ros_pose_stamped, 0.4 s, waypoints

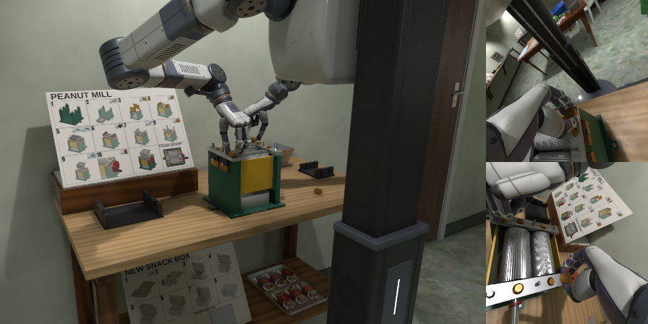R 474 -83 977, 0 0 -100, 62 79 0, 16, tips 6 33 123, 25 60 124, 3 67 126, -10 40 59, -21 40 53. L 360 67 978, 0 -1 -100, 96 27 0, 16, tips 23 -34 123, 27 -67 126, 4 -63 123, -10 -40 58, -21 -39 53. Base. Camera -586 644 1261, 81 -52 -28, -54 -84 1
right_pose: {position: {x: 0.4744, y: -0.0826, z: 0.9773}, orientation: {x: -0.327, y: -0.945, z: -0.002, w: 0.001}}
right_gripper: {position: 0.0157}
right_thumb: {thumb_x: 0.0065, thumb_y: 0.0328, thumb_z: 0.1226}
right_index: {index_x: 0.0247, index_y: 0.0604, index_z: 0.1239}
right_middle: {middle_x: 0.0028, middle_y: 0.0667, middle_z: 0.1260}
right_ring: {ring_x: -0.0095, ring_y: 0.0399, ring_z: 0.0588}
right_little: {little_x: -0.0213, little_y: 0.0403, little_z: 0.0534}
left_pose: {position: {x: 0.3597, y: 0.0673, z: 0.9783}, orientation: {x: 0.605, y: 0.796, z: -0.005, w: 0.004}}
left_gripper: {position: 0.0156}
left_thumb: {thumb_x: 0.0228, thumb_y: -0.0340, thumb_z: 0.1231}
left_index: {index_x: 0.0265, index_y: -0.0667, index_z: 0.1261}
left_middle: {middle_x: 0.0038, middle_y: -0.0625, middle_z: 0.1233}
left_ring: {ring_x: -0.0098, ring_y: -0.0405, ring_z: 0.0585}
left_little: {little_x: -0.0210, little_y: -0.0393, little_z: 0.0532}
base: {forward: 0.0000, left: 0.0000, turn_left: 0.000}

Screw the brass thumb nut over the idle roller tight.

right_pose: {position: {x: 0.4761, y: -0.0831, z: 0.9782}, orientation: {x: -0.472, y: -0.882, z: -0.001, w: -0.002}}
right_gripper: {position: 0.0000}
right_thumb: {thumb_x: 0.0189, thumb_y: 0.0654, thumb_z: 0.1071}
right_index: {index_x: 0.0211, index_y: 0.0488, index_z: 0.1190}
right_middle: {middle_x: 0.0049, middle_y: 0.0460, middle_z: 0.1164}
right_ring: {ring_x: -0.0105, ring_y: 0.0416, ring_z: 0.0568}
right_little: {little_x: -0.0213, little_y: 0.0415, little_z: 0.0508}
left_pose: {position: {x: 0.3578, y: 0.0685, z: 0.9791}, orientation: {x: 0.723, y: 0.691, z: -0.001, w: -0.001}}
left_gripper: {position: 0.0002}
left_thumb: {thumb_x: 0.0156, thumb_y: -0.0661, thumb_z: 0.1081}
left_index: {index_x: 0.0209, index_y: -0.0424, index_z: 0.1173}
left_middle: {middle_x: 0.0054, middle_y: -0.0531, middle_z: 0.1187}
left_ring: {ring_x: -0.0099, ring_y: -0.0408, ring_z: 0.0572}
left_little: {little_x: -0.0205, little_y: -0.0399, little_z: 0.0523}
